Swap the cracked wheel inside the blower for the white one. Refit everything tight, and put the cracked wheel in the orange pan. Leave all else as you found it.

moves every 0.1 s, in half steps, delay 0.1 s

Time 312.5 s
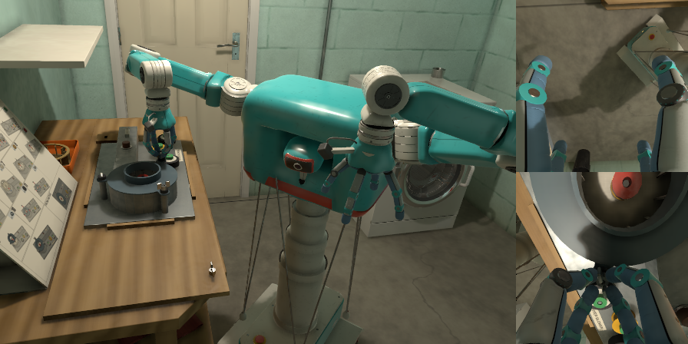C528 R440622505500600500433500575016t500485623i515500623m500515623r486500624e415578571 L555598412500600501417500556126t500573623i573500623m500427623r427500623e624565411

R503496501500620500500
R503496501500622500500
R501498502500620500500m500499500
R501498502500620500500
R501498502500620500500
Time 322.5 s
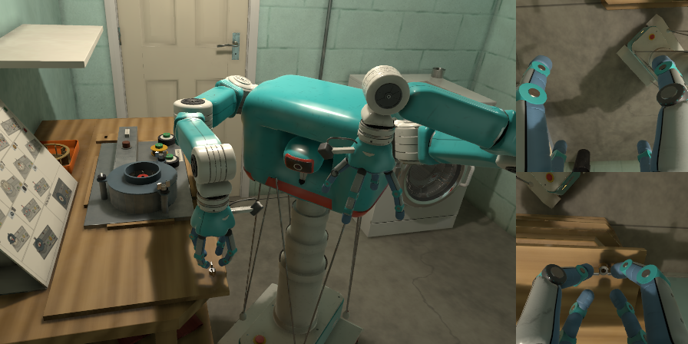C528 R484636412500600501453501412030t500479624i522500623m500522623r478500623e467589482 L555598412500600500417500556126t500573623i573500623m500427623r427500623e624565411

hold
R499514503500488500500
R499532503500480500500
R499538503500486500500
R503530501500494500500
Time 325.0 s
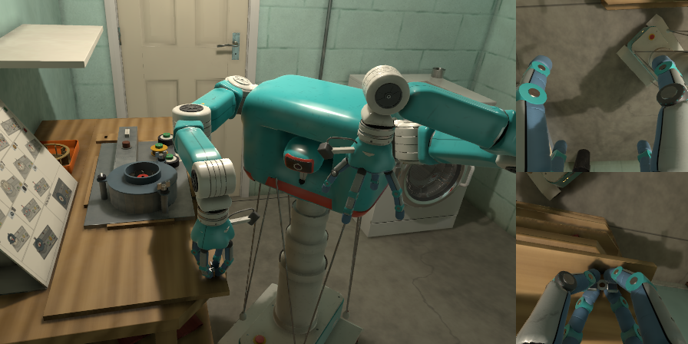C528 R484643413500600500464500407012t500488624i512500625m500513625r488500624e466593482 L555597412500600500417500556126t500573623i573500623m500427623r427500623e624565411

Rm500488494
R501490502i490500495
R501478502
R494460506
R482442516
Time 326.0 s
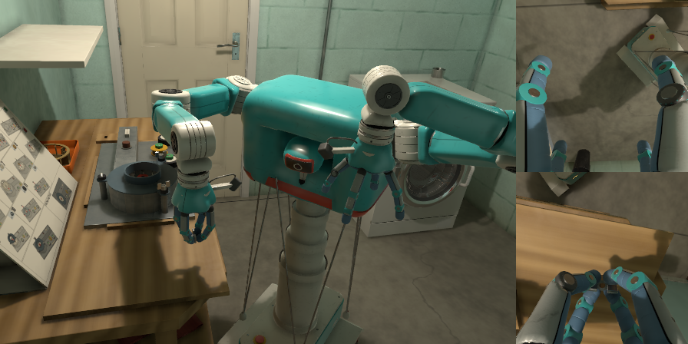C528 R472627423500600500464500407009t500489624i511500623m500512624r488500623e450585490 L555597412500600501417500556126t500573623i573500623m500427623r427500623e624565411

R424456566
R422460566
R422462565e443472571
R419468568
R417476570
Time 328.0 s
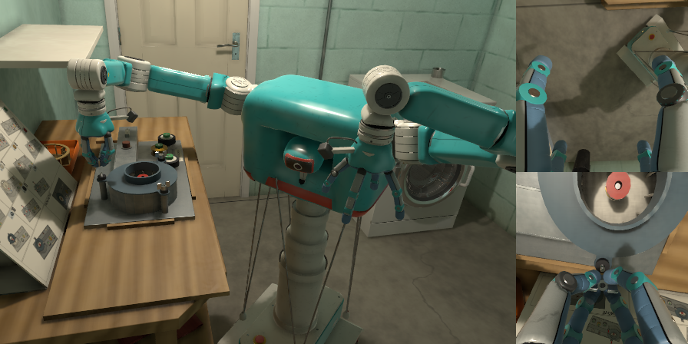C528 R409616475500600500464500407009t500489624i511500624m500512624r489500623e414580545 L555597412500600500417500556126t500573623i573500623m500427623r427500623e624565411

R500522500
R501518502
R503510501
hold
hold
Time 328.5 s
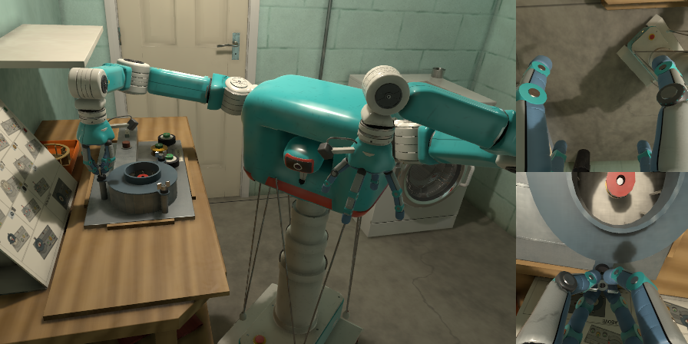C528 R409621475500600500464500407009t500489624i511500624m500512624r489500623e413582545 L555597412500600500417500556126t500573623i573500623m500427623r427500623e624565411

hold
R501502504
R501508504497500499500
hold
hold
hold
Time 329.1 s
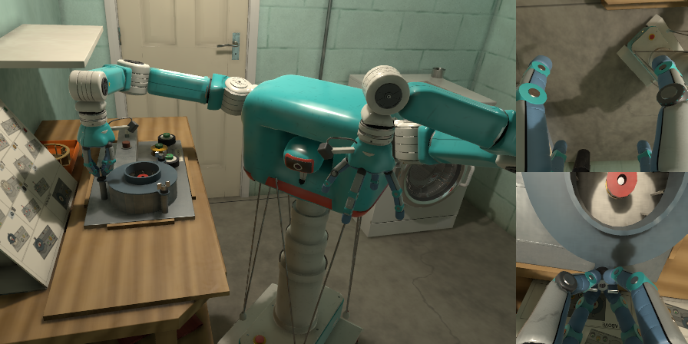C528 R409623475500600500464500407009t500489624i511500624m500512624r489500623e413583546 L555597412500600500417500556126t500573623i573500623m500427623r427500623e624565411

R501500502
R501502502500506500500
R501502502500546500500e501492504
R501502502500590500500
R501500502502612499500
R501500502502616499500
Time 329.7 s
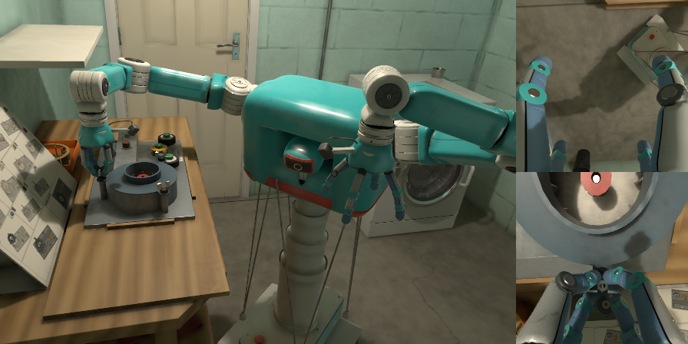C528 R409623475500600499435499424009t500489624i511500624m500512624r489500623e413582546 L555598412500600500417500556126t500573623i573500623m500427623r427500623e624565411

R501500502500616500500
R501500502500616500500
R501500502499616498500
R501500502499616498500e501492504
R501500502500616500500
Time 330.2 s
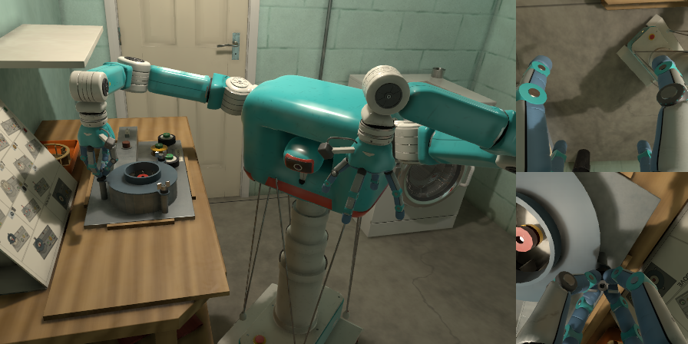C528 R409623475500600500402500520009t500489624i511500624m500512624r489500623e414581546 L555597412500600500417500556126t500573623i573500623m500427623r427500623e624565411

R501500502500616500500
R501502502500616500500
R501500502499616498500
R501500502499616498500
R501500502500614500500e503488501
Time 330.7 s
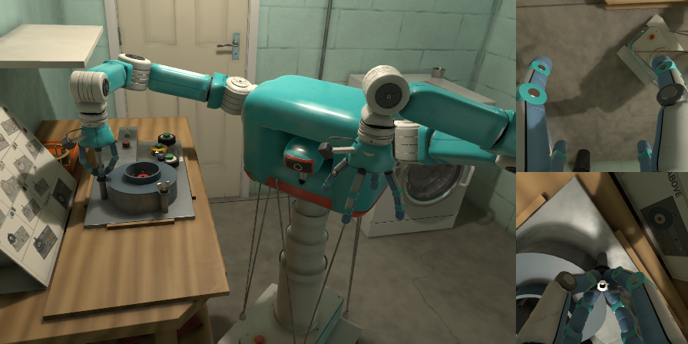C528 R409623475500600499472501596009t500489624i512500624m500512624r489500623e414579546 L555597412500600500417500556126t500573623i573500623m500427623r427500623e624565411

R501500502502614499500
R501500502499616498500i490501495m501489495
R501502502499614498500
R501500502500616500500
R501500502500616500500
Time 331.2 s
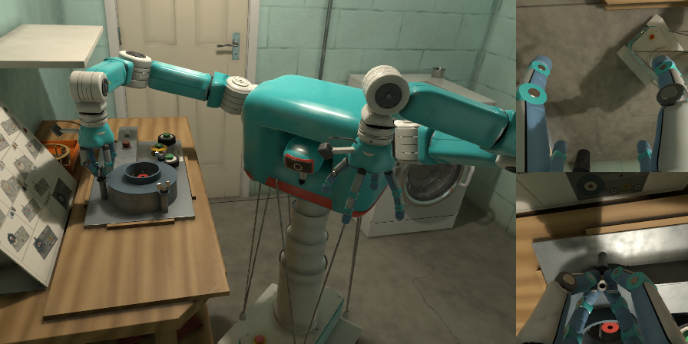C528 R409623475500600499570500571009t500489624i511500624m500512624r489500623e414577547 L555597412500600500417500556126t500573623i573500623m500427623r427500623e624565411

R501500502499616498500
R501500502499614498500e502492499
R501500502500614500500
R501500502500614500500
R501500502499614498500
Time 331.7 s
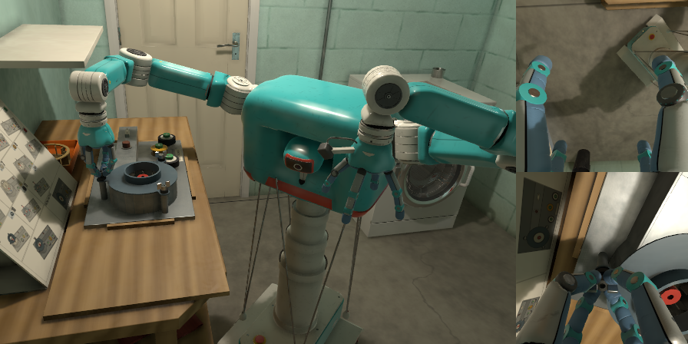C528 R409623475500600499596500472009t500489624i511500624m500512624r488500623e415576547 L555597412500600500417500556126t500573623i573500623m500427623r427500623e624565411

R501500502499614498500
R501500502499608498500e503490501
R501500502500568500500
R501500502500524500500
R500502500500504500500
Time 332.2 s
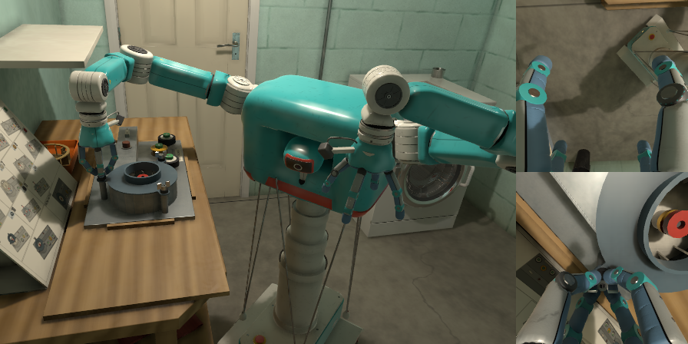C528 R409623475500600499535499406009t500489624i511500624m500512624r489500623e415574547 L555597412500600500417500556126t500573623i573500623m500427623r427500623e624565411

hold
R501496502t500505497i492501496m501492496r506501497
R501474502t500502499i497500499m500497499r502500499
R501452502500492500500t500499500i501500500m500501500r499500500
R502456499500450500500t500497500i502500500m500502500r498500500
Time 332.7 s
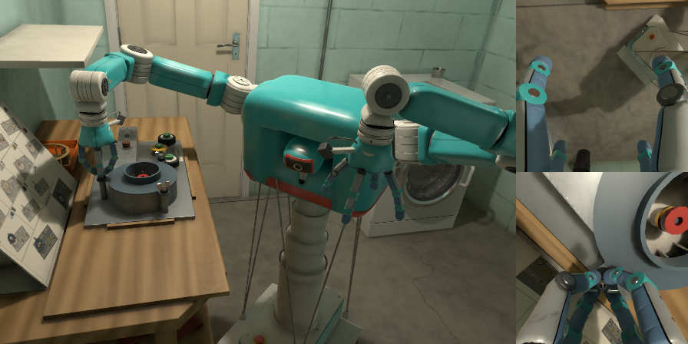C528 R409622475500600500533500406010t500489624i511500624m500513625r488500623e415573547 L555598412500600501417500556126t500573623i573500623m500427623r427500623e624565411

R503482501500406500500t500495500i506500500m500505500r495500500
R501498502501386502500i504500500m500504500r497500501
R501498502501384502500t500498500m500502499
R503496501500382500500
R502498499500382500500m500499500e500502500
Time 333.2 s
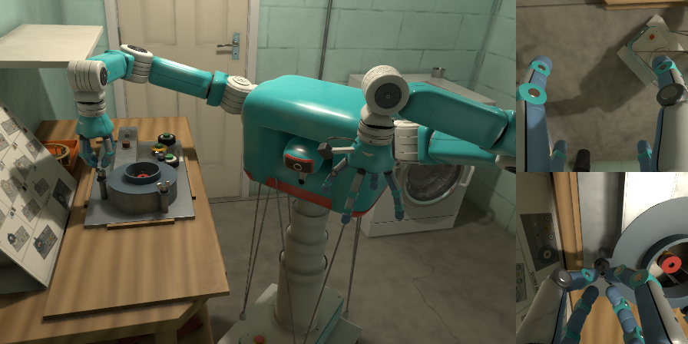C528 R409617475500600500590500457017t500485623i515500623m500515624r485500623e415573546 L555597412500600500417500556126t500573623i573500623m500427623r427500623e624565411

R500498500501382502500m500499500
R501496502499382503500
R501498504500384500500
R501498502500382500500
R502498499500382500500
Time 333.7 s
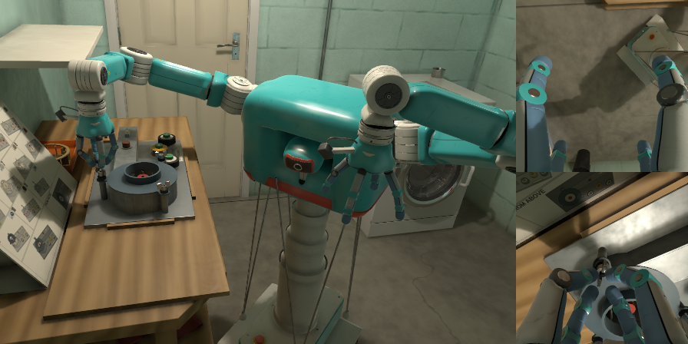C528 R409617476500600500579500561016t500485624i515500623m500515624r485500624e415575546 L555597412500600500417500556126t500573623i573500623m500427623r427500623e624565411

R503496501499382503500
R501498502499382503500
R499500503500390500500
R501514502500432500500
R503530501500482500500e497508505
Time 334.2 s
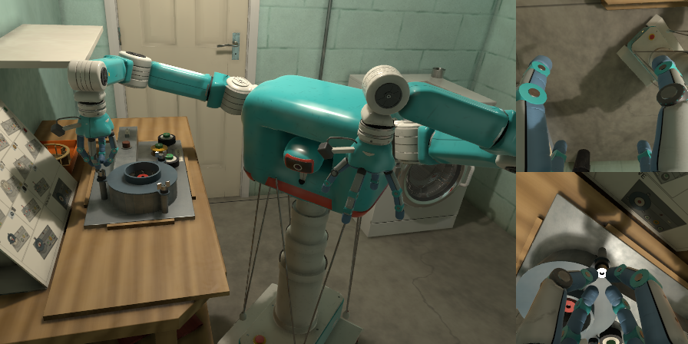C528 R409617475500600500483500599016t500485624i515500623m500515624r485500624e414578546 L555597412500600500417500556126t500573623i573500623m500427623r427500623e624565411

R501522502500544500500e499500504
R501506502500594500500e501496502
R501498502500614500500
R501496502499618498500
R501498502499618498500
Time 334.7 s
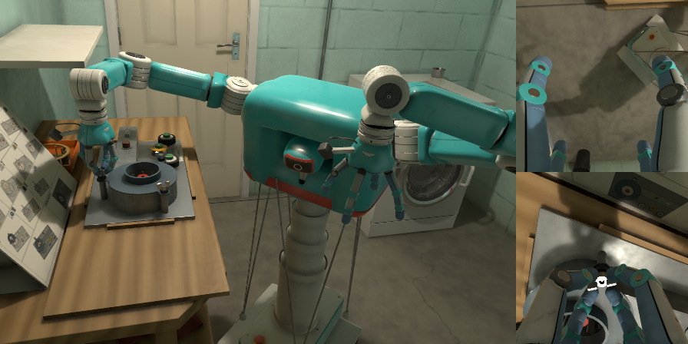C528 R409621475500600500518500598016t500485624i515500623m500515624r485500624e414578546 L555597412500600500417500556126t500573623i573500623m500427623r427500623e624565411

R503498501500618500500i499500499r500500499
R503498501500618500500
R501498502500618500500r501500499e503490501
R501496502500618500500
R501496502500618500500i499500500
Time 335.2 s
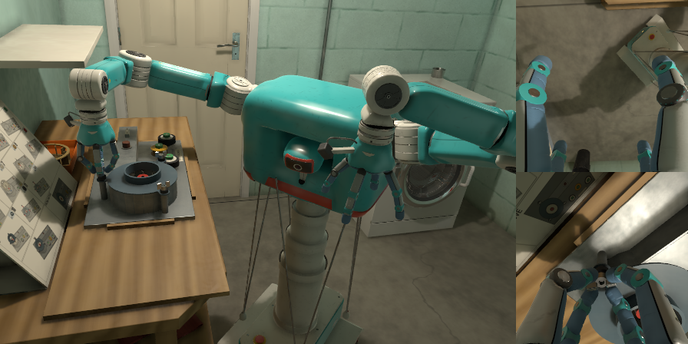C528 R409622475500600500598500518016t500485624i515500623m500515624r485500623e415576547 L555598412500600500417500556126t500573623i573500623m500427623r427500623e624565411

R501496502499618498500
R501496502499618498500
R501494502500616500500e504484501
R501490502500610500500
R501476502500570500500
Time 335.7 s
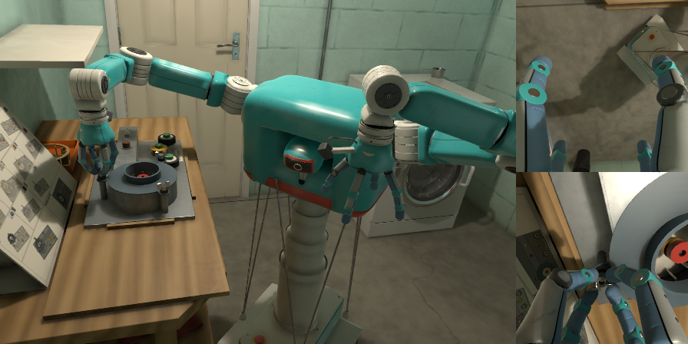C528 R409621475500600500569500428016t500485624i515500623m500515624r485500623e415574547 L555597412500600500417500556126t500573623i573500623m500427623r427500623e624565411

R501468502500518500500i498500500
R501476502500454500500r502500500
R503490501500406500500i499500500r501500500
R501498502500384500500i501500500r500500501
R501498502500380500500
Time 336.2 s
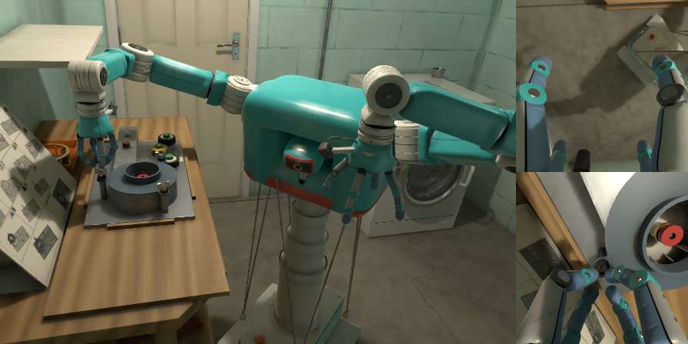C528 R409617475500600500556500417016t500485624i514500623m500515624r486500623e416572546 L555597412500600500417500556126t500573623i573500623m500427623r427500623e624565411

R502496499499380503500r499500500
R502498499499380503500
R501498502501380502500
R501498502500380500500
R503496501500380500500e500500500
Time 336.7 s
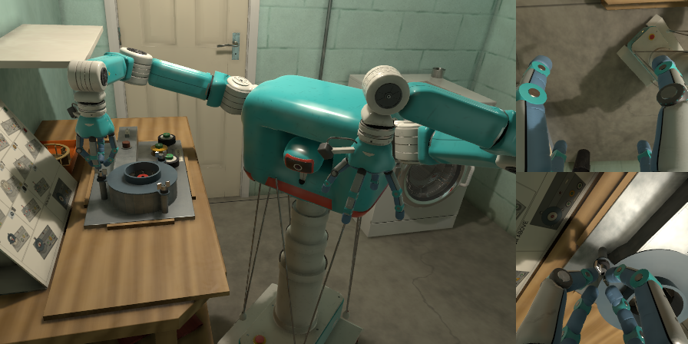C528 R409617475500600500597500525016t500485624i515500623m500515624r485500623e415575546 L555597412500600500417500556126t500573623i573500623m500427623r427500623e624565411

R501496502501380502500
R501496502501380502500
R501498502500380500500
R501498502500380500500
R501498502498380501500
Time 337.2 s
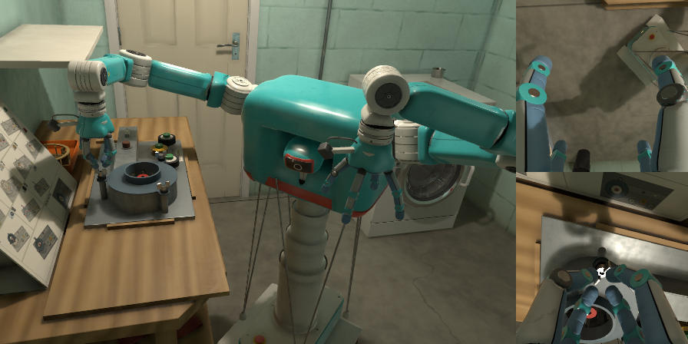C528 R409617475500600500520500598016t500485624i515500623m500515624r485500623e415577546 L555597412500600500417500556126t500573623i573500623m500427623r427500623e624565411

R503496501498380501500
R501498502501380502500
R501498502501380502500
R501498502501380502500e500500500
R503496501500380500500
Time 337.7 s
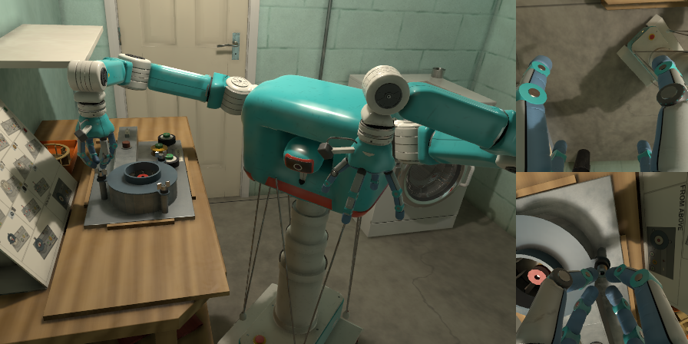C528 R409617475500600500420500560016t500485624i515500623m500515624r485500623e414579545 L555597412500600500417500556126t500573623i573500623m500427623r427500623e624565411

R503496501500380500500
R501498502500380500500
R501500502500388500500
R500514500500430500500
R501530502
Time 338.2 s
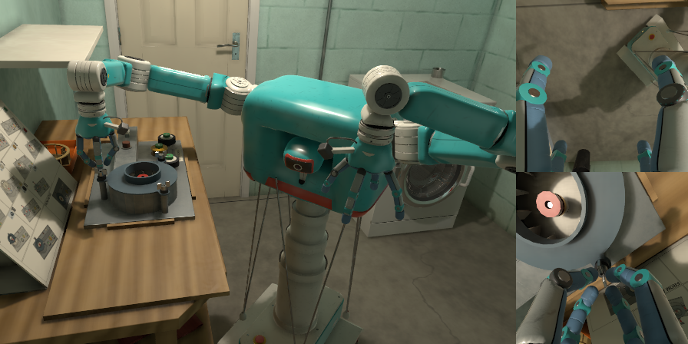C528 R409617475500600500406500466016t500485624i515500623m500515624r485500623e414580545 L555597412500600500417500556126t500573623i573500623m500427623r427500623e624565411

R501522502
R501506502498500501500
R503498501
hold
R501496502500508500500
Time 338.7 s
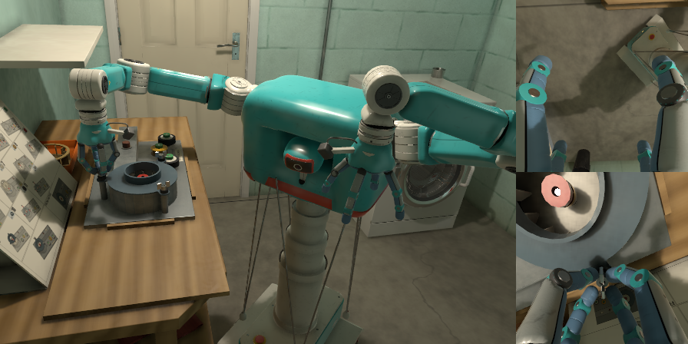C528 R409622475500600499415500447016t500485624i515500623m500515624r485500623e413582546 L555597412500600500417500556126t500573623i573500623m500427623r427500623e624565411

R501496502500550500500
R501496502500596500500
R501496502500616500500e502488499
R501496502499620498500
R501496502499618498500
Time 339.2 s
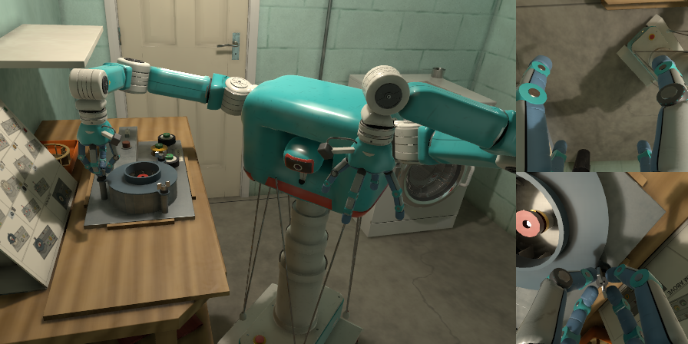C528 R409621475500600500400500503017t500485624i515500623m500515624r485500623e414581546 L555597412500600500417500556126t500573623i573500623m500427623r427500623e624565411

R501498502499620498500t500501499m500499499
R503498501500620500500
R501496502500622500500
R501496502500620500500
R501496502499618498500e503486501
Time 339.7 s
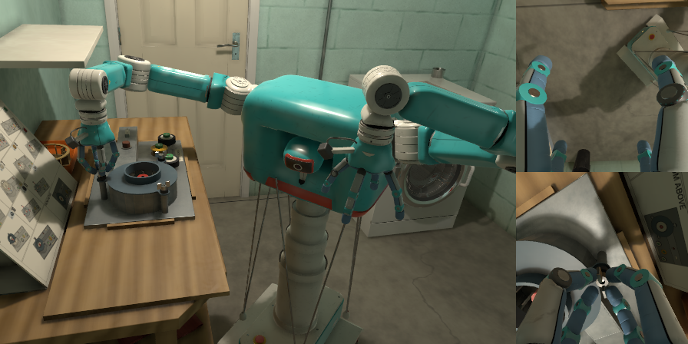C528 R409622475500600500459500591017t500485623i515500623m500515623r485500623e414580546 L555597412500600500417500556126t500573623i573500623m500427623r427500623e624565411

R503496501499620498500
R501496502500622500500
R501496502500620500500t500502500
R503496501500620500500
R503498501500620500500
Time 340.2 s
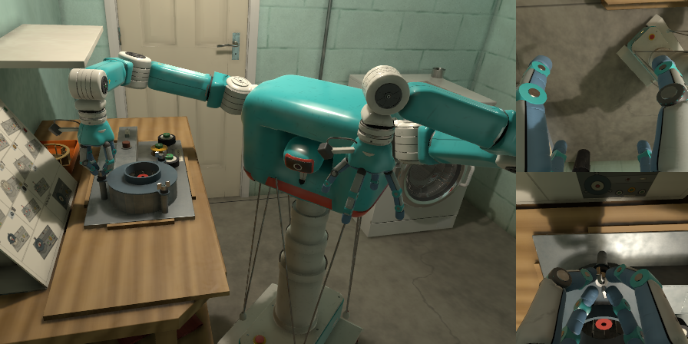C528 R409621475500600500564500577017t500485623i515500623m500515623r485500623e414578546 L555597412500600500417500556126t500573623i573500623m500427623r427500623e624565411

R501498502499620498500t500502499
R501498502499620498500
R501496502500620500500
R503496501500620500500e503488503
R503496501500620500500
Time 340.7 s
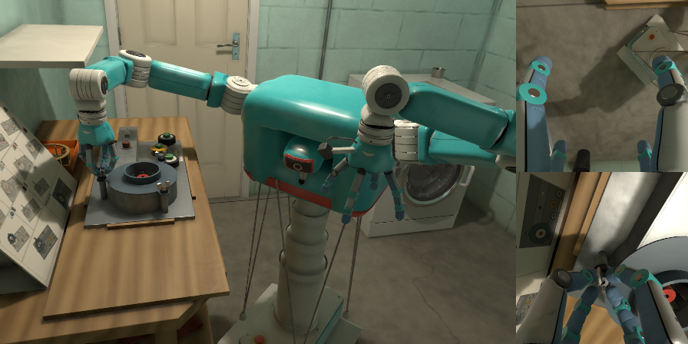C528 R409622475500600500597500476016t500486623i515500623m500515623r485500623e414577546 L555597412500600500417500556126t500573623i573500623m500427623r427500623e624565411

R501494502499620498500m500498500
R501490502499612498500
R501476502500572500500
R501468502500518500500m500498499
R503476501500454500500
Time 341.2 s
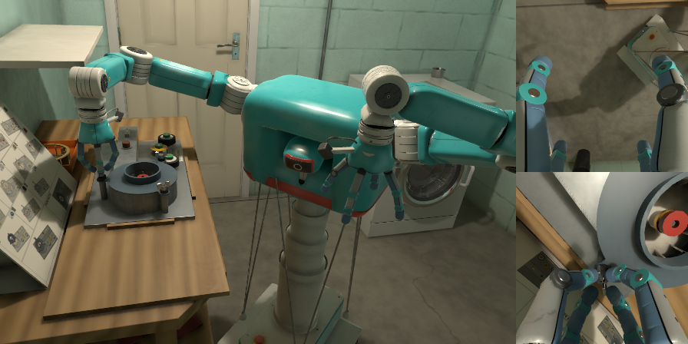C528 R409620475500600500535500406016t500486623i515500623m500515624r485500623e415574547 L555597412500600500417500556126t500573623i573500623m500427623r427500623e624565411

R501490502501406502500t500499500m500500499
R500498500501384502500m500501500
R503498501500382500500
R503496501500380500500e500502500
R501498502501380502500
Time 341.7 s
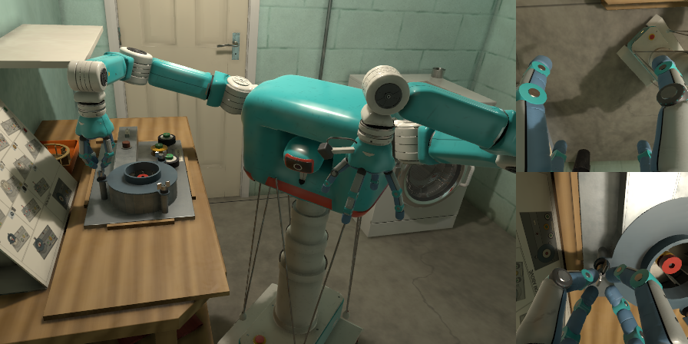C528 R409617475500600500591500459015t500486623i515500623m500514623r485500623e415575546 L555597412500600500417500556126t500573623i573500623m500427623r427500623e624565411

R501496502501380502500
R501498502500380500500
R501498502500380500500
R501498502500380500500
R503496501498380501500
